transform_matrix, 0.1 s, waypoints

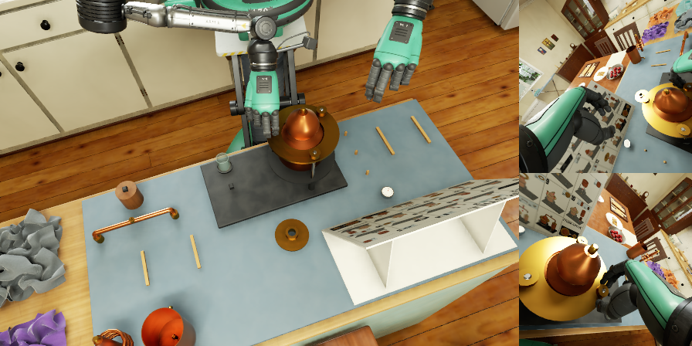R 418 -10 190, 1 -1 -100, 99 -13 1, 30, tips 15 24 124, 23 69 125, 7 70 125, -10 40 66, -21 39 59. L 479 201 343, 13 -6 -99, -87 47 -14, 27, tips 15 -26 124, 23 -67 125, 7 -68 125, -10 -40 66, -21 -39 59. Base. Camera 999 -45 929, -52 -1 -85, 9 99 -7
right matrix: 0.131 0.991 0.012 0.418 0.991 -0.131 -0.008 -0.010 -0.006 0.013 -1.000 0.190; gripper: 0.030; thumb: 0.015 0.024 0.124; index: 0.023 0.069 0.125; middle: 0.007 0.070 0.125; ring: -0.010 0.040 0.066; little: -0.021 0.039 0.059
left matrix: -0.475 -0.871 0.127 0.479 -0.880 0.470 -0.064 0.201 -0.004 -0.142 -0.990 0.343; gripper: 0.027; thumb: 0.015 -0.026 0.124; index: 0.023 -0.067 0.125; middle: 0.007 -0.068 0.125; ring: -0.010 -0.040 0.066; little: -0.021 -0.039 0.059
base: 0.000 0.000 0.000

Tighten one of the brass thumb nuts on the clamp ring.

right matrix: 0.103 0.995 0.012 0.418 0.995 -0.103 -0.005 -0.008 -0.004 0.012 -1.000 0.190; thumb: 0.014 0.024 0.124
left matrix: -0.474 -0.871 0.126 0.480 -0.880 0.470 -0.064 0.202 -0.003 -0.142 -0.990 0.341; gripper: 0.026; thumb: 0.014 -0.026 0.125; index: 0.023 -0.068 0.125; little: -0.021 -0.040 0.060
